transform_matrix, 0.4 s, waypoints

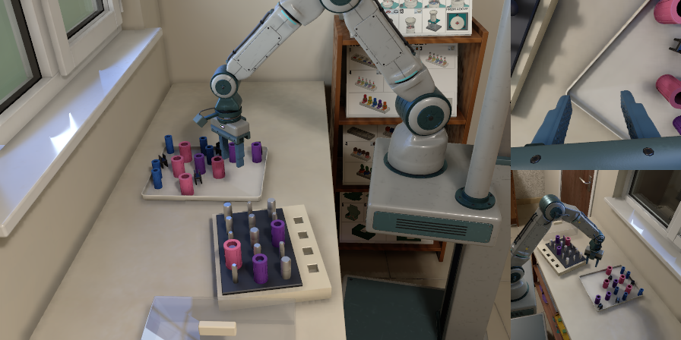R 542 104 136, -1 1 -100, 83 -56 -1, 52. Base. Camera 152 1232 841, 24 -81 -53, -97 -25 -5
matrix: 0.564 0.826 -0.007 0.542 0.826 -0.564 0.007 0.104 0.002 -0.009 -1.000 0.136; gripper: 0.052
base: 0.000 0.000 0.000

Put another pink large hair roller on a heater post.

matrix: 0.800 0.600 -0.003 0.617 0.600 -0.800 0.004 0.010 0.000 -0.005 -1.000 0.113
